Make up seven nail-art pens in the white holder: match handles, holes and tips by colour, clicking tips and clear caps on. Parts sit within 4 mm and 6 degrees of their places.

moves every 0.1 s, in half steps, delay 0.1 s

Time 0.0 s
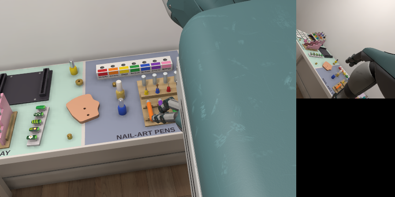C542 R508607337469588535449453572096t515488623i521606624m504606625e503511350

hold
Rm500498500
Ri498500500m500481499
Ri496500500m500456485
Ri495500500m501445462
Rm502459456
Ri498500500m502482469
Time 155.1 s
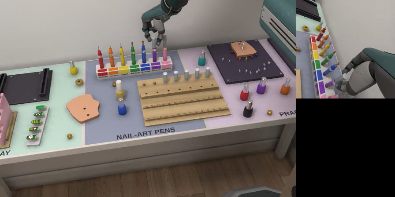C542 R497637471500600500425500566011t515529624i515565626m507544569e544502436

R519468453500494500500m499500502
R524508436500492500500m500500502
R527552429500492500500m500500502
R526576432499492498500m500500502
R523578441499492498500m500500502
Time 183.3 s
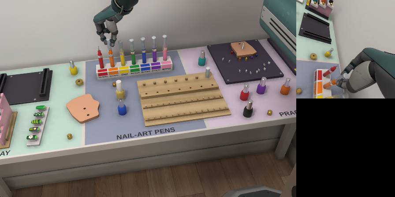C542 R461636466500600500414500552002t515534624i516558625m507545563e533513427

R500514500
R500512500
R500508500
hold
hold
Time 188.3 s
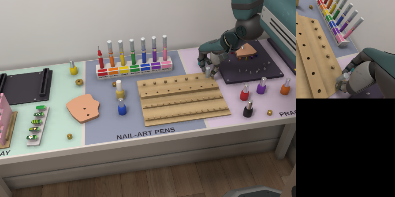C542 R542660455500600500437500578011t515529625i515565626m507543574e551521450

hold
hold
Rt500506500i501494500
hold
Rt500506500i501494500
Rt500505500i501494500
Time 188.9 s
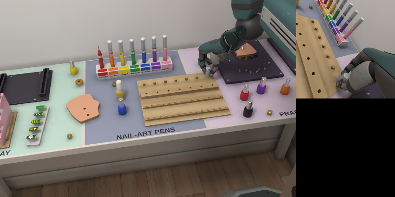C542 R542660455500600500437500578004t515533625i516561626m507543574e551521449

Rt500503499i500496499
Rt501507497i501492497m500500498
Rt501511496i501489496m500500497
Rm500500497
R497490499500498500500t501511497m500500497
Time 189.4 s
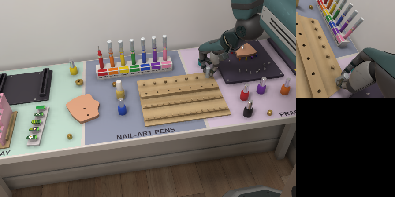C542 R542660455500600500437500578002t515534624i516559626m507543572e551521449

R491474501m500500497
R467458505500494500500m500500497
R431448508500486500500
R403444510500482500500i502489496m500500497
R392446512500482500500
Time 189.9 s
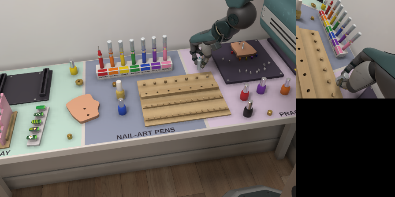C542 R532650456500600500432500573002t516535624i516559626m507543568e549512445

R388448513500482500500
R385450512500482500500m500500497
R384452511500484500500
R384456511501486502500
R382458512499488503500m500501499
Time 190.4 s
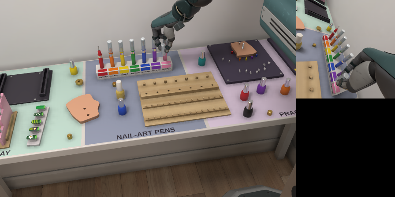C542 R502637459501600500421501561002t516535624i516559625m507544564e544499433

R382458512498488501500
R382462512500488500500
R381466513500490500500
R381474513501490502500
R382482512501492502500
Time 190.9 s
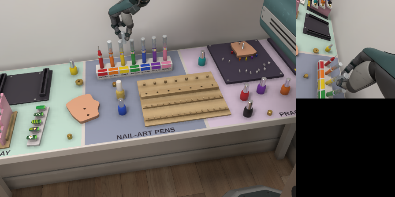C542 R470627463501600500415501553002t516535624i516559625m507545563e538500426

R403500510501494502500
R437520506501496502500
R468526502
R488516501
hold
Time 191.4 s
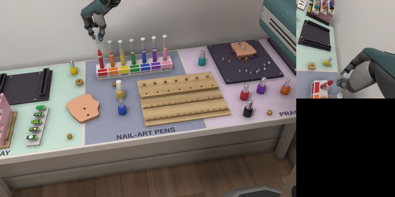C542 R452629465500600500413500549002t516535624i516559625m507545563e532512424

hold
hold
R500506500500500500500
R499514498
R499524498
R500526500
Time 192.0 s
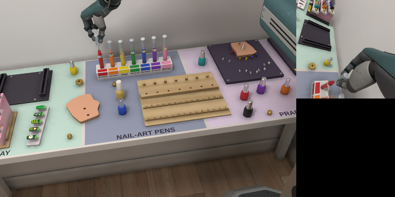C542 R452631465500600500413500549002t516535624i516559625m507545563e532514425

R500524500
R500516500
R502516499
R500516500
R501514502
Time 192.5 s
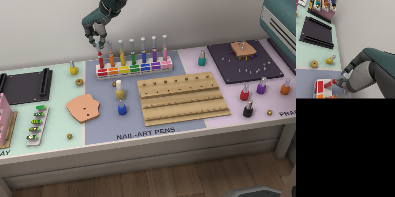C542 R452637465500600500413500549002t516535624i516559625m507545563e531519425

R501510502
hold
hold
Rt500508498i501492498
Rt500503499i500497499
Rt500499500i500501500
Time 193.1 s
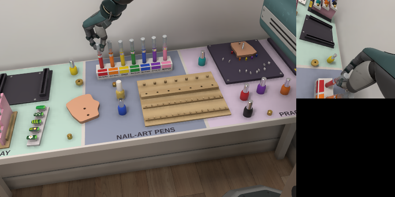C542 R452639465500600500413500549002t515534624i516559625m507545563e530521425

Rt500497500i500503500
Rt500495500i500505500
Rt500492500i500508500m500501503
R500500500t500495500i500506500m500499504
Ri500503500m499499508
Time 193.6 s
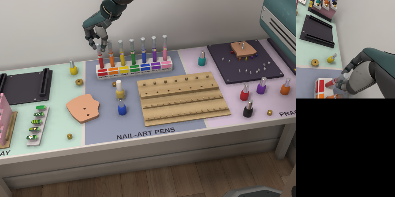C542 R452639465500600500413500549011t515529625i516564626m507545564e530521425

Rm499499508
Rm500500503
R500496500m500500502
R500478500m500500502
R502460499
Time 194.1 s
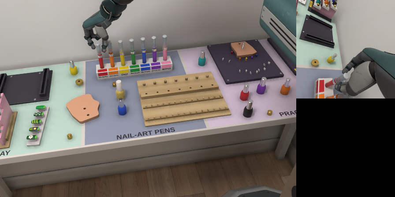C542 R452639465500600500413500549014t515526625i516568626m506544572e530521425

R507458493
R513466487
R508480490500498500500
hold
hold
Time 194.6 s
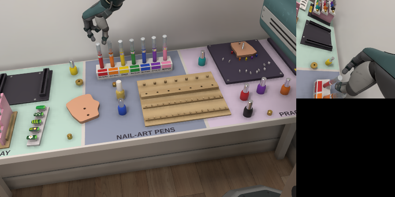C542 R453630463500600500412500548014t515526625i516568626m506543574e532512424

hold
Rt498487500i505485499m499497490
Ri504476492
Ri503476491
Ri500484491
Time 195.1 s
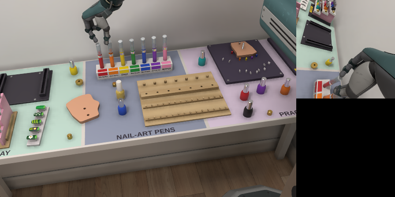C542 R453630463500600500412500548014t514516625i520549621m505541565e532512424

Ri499490492
Ri499493493
Ri499495493
Ri499496493
Ri500497493
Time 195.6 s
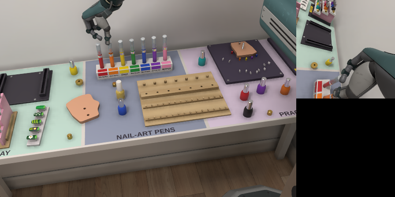C542 R453630463500600500412500548009t513514625i519534609m505540564e532512424

Ri500497493
Ri500498493
Ri500498493
R502500499i500499493
R506506494i500499493
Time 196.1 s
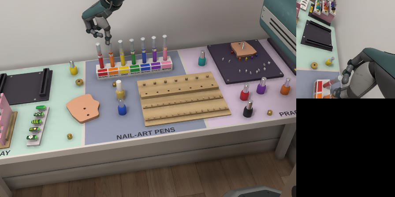C542 R453630463500600500412500548007t513513625i519530597m505540564e532512424

R507512488i500500493
R508520487i500500493
R506524491i500500493
R503526493500498500500i500501493
R502524496i500501493
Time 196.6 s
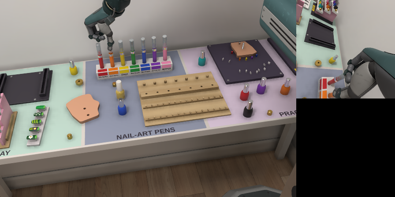C542 R455635461500600500412500548007t513513625i519530586m505540564e531514424

R502526496i500502494
R502526499i500502494
R500520500i500503494
R500514500i501503494
R501512497i501503494
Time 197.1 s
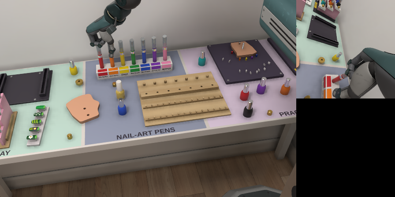C542 R455641460500600500412500547009t513513625i519533575m505540564e530519424

R504522495i501504495
R506532491i500504495m500500501
R508542490i500504495
R508550487i501504495m501501503
R512556485i501503497m501502504
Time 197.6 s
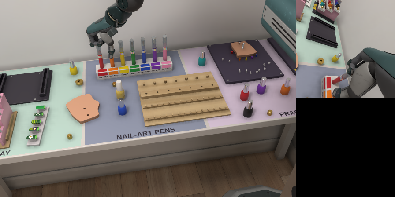C542 R454641460497600502412496547011t513513625i520539566m505539563e530520424

R510558483494500492500m500503505
Rm500504505
R509558484492500488500m499504504
Rm500501502
hold
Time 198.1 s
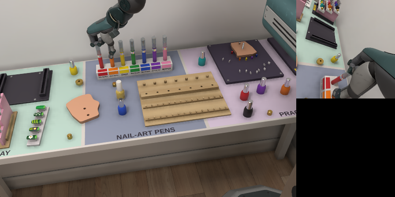C542 R454641460495600504412494546014t513513625i521541564m506543566e530521424

hold
hold
R507546486
R507532488
R502518492
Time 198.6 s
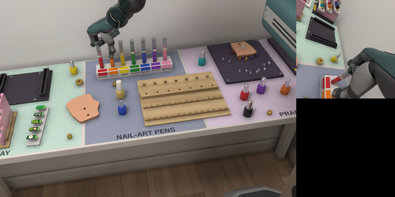C542 R455641461496600504412494546013t513514625i521541564m506541566e530520424

R501506494492502491500
R499500496
R502494496
R516490499498502497500
R532488505499504498500
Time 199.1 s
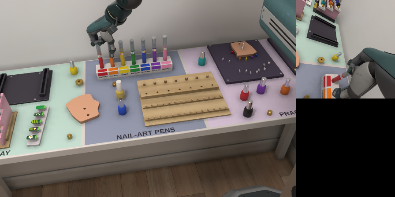C542 R455640460500600500412500547013t513514625i521541564m506542567e530519424

R542496505500506500500
R541506506
R527514504
R510512500499502498500
R503516498
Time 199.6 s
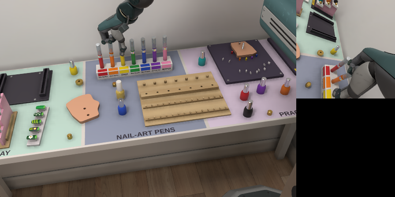C542 R464640462499600501413499550014t513513625i521541564m506542567e532514426

R504524495499500498500
R504532492
R507542488
R507548486
R510554486
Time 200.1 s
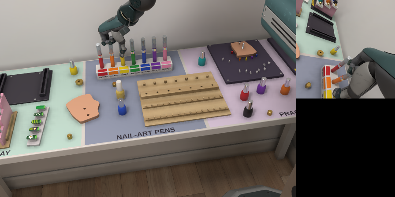C542 R463641461497600502413496550013t513514625i521541564m506542566e532516426

R510556486494500492500
hold
hold
hold
Rm500500501
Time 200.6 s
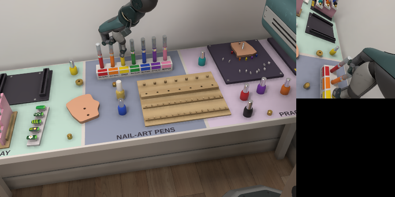C542 R463641462496600504413494549013t513513625i521541564m506542566e532516426

hold
hold
R507542486
R507530488
R503516493m500500501
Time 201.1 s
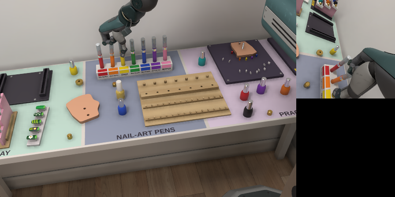C542 R464641462497600503413496549013t513513625i521541564m506542565e532516426

R501506494493504493500
R498500494
R501494494496502498500
R516490499
R531488503500504500500
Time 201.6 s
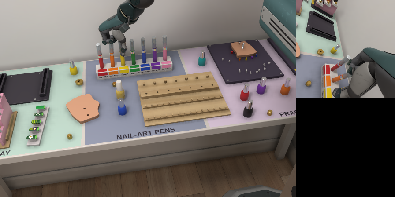C542 R465640462500600500414500550013t513514625i521541564m506542566e533514426

R539496505500506500500
R537508504
R523512502499502498500
R510512500
R503514501
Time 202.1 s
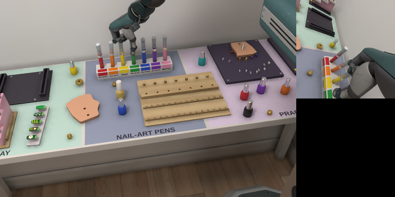C542 R472641462500600500415500553013t513513625i521541564m506542566e535511428

R502520496500500500500
R504530492
R507540488
R508546487
R509552484
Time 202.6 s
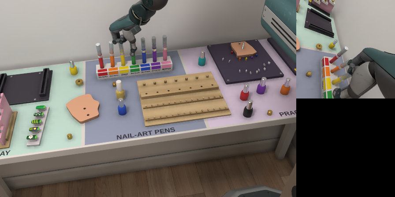C542 R472641463497600502415496553013t513514625i521541564m506542566e534512428

hold
R510552486
hold
hold
R507540486
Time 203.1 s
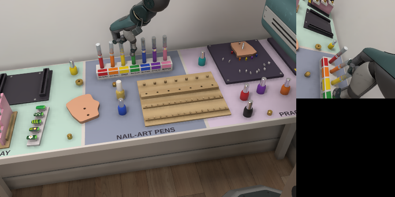C542 R472641463496600504415494552013t513513625i521541564m506542566e534513428

R507528488
R504516492
R502506496493502493500
R501500497
R501494497
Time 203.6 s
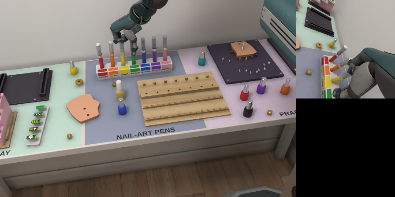C542 R473641463499600501415499553014t513513625i521541564m506542566e535511428

R513488498497502499500
R531486503499504498500
R542498505499506498500
R539508505500506500500
R526512502
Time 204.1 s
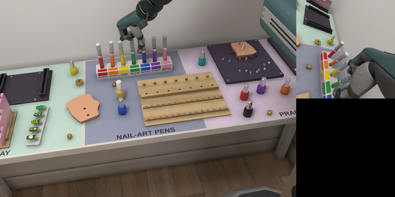C542 R480640464500600500417500556013t513514625i521541564m506542566e537508429

R510512500
R503514498
R502520496
R503528493
R505536489
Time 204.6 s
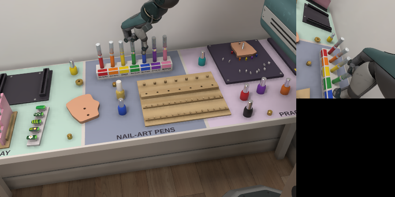C542 R481641464499600501418498557013t513513625i521541564m506542566e537508430

R507544486
R506548484
R508550483494500492500
hold
R508550483492500491500
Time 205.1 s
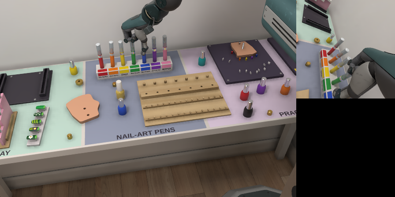C542 R481641464496600504417495556014t513513625i521541564m506542565e537510430

hold
hold
hold
hold
hold
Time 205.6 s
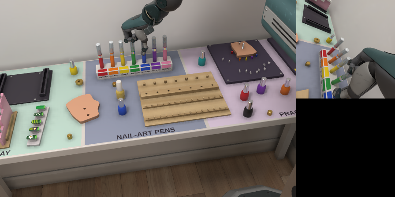C542 R481641464496600504417494556013t513514625i521541564m506542565e537510430

R506548484
R505538487
R505526489
R503516493492502491500
R502506496
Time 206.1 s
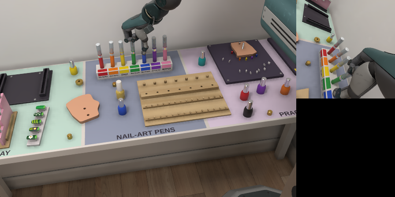C542 R481641464498600503417497556013t513513625i521541564m506542566e537509430

R501500497495502496500
R502494499496502498500
R514488500497504499500
R530488501499504498500
R541498504499506498500
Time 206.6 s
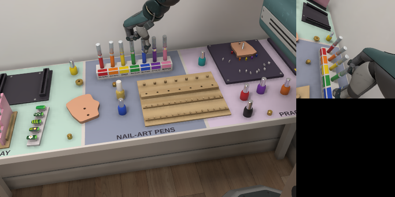C542 R484639464500600500419500558014t513513625i521541564m506542566e538507430

R539508505500506500500
R526512502
R510512500
R502514499
R502518496
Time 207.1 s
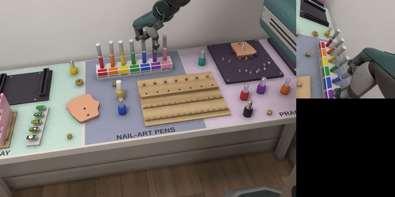C542 R490641465499600501420499560013t513514625i521541564m506542566e540505432

R503526491
R504536488
R504542485497498495500
R504546485
R506548484
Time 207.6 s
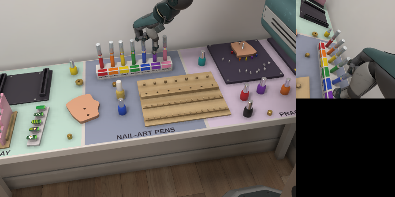C542 R490641465497600503420496559013t513513625i521541564m506542566e539507433

hold
hold
hold
hold
hold
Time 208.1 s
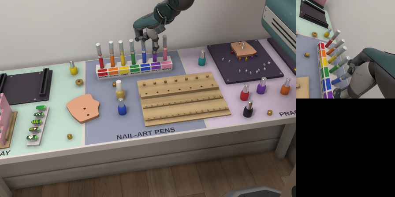C542 R490641465496600504419495559013t513513625i521541564m506542566e539507433

R505546482
hold
hold
R505536487490502492500
R506526491
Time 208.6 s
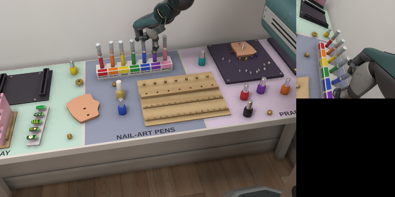C542 R490641465497600504419495559013t513514625i521541564m506542566e539507433

R503514493
R502506496493502493500
R499500498
R499494498496502498500
R514488500497504499500
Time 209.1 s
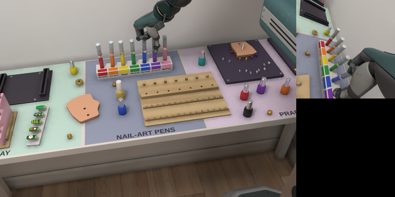C542 R491641466500600501420499560013t513513625i521541564m506542566e540506433

R530488501500506500500
R539498505500506500500
R538508506500506500500
R524512503
R510512500
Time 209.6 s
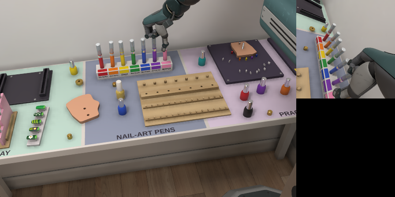C542 R499640466500600500423500564013t513513625i521541564m506542566e543503434

R503512498
R502518496
R503526493
R502534489498498497500
R504540485
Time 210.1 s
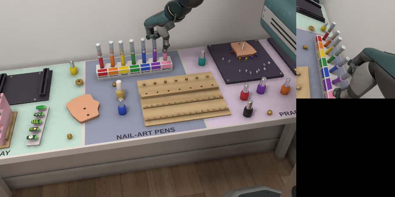C542 R499641467498600502423497564013t513514625i521541564m506542566e543505435

R506544484
R506544484
hold
hold
hold
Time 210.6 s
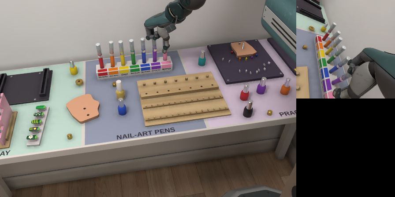C542 R499641467497600504422495563014t513513625i521541564m506542566e542506435

hold
hold
hold
R504534488
R503524491490502492500
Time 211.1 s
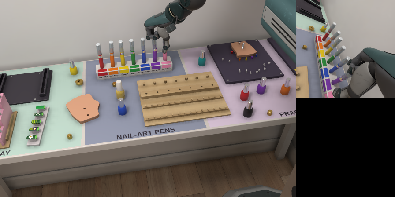C542 R499641467497600504422495563013t513514625i521541564m506542566e542506435

R503514493
R502504496
R501500497495502496500
R502494499496502498500
R516490502497504499500
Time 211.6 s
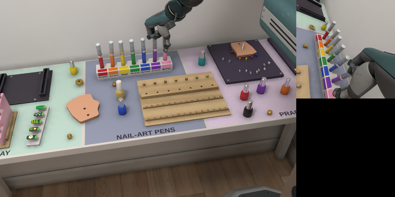C542 R500641467500600501423499564013t513513625i521541564m506542566e543504435

R531488503497506499500
R540496502500506500500
R539508505500506500500
R525512505
R508512502
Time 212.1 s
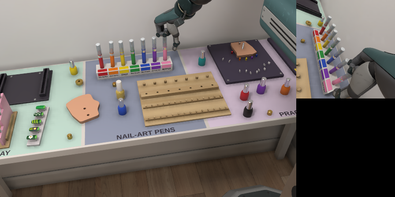C542 R508640468500600500427500568014t513513625i521541564m506542566e546501437

R503512498
R503516493
R502524492
R500532490
R501536487
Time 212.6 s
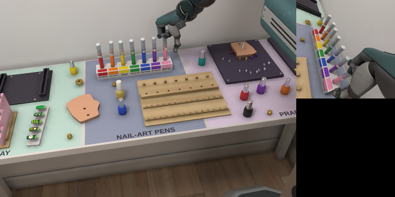C542 R508641468498600502426498568013t513514625i521541564m506542566e546503438

R503542486495498496500
R504542485
R503542483
hold
hold
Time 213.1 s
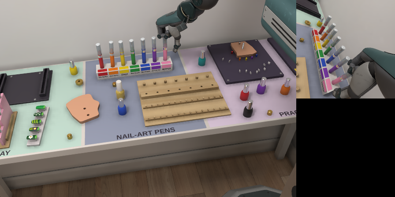C542 R508641468497600504426495567013t513513625i521541564m506542566e545504438

hold
hold
hold
R504532488490502492500
R503522491
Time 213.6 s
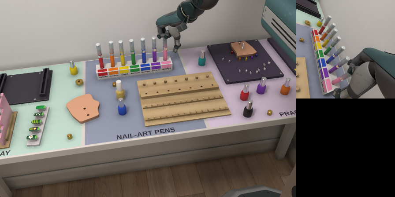C542 R508641468497600504426495567013t513513625i521541564m506542566e545504438

R501514494
R501504497
R499500498
R499490498496502498500
R500464490497500499500
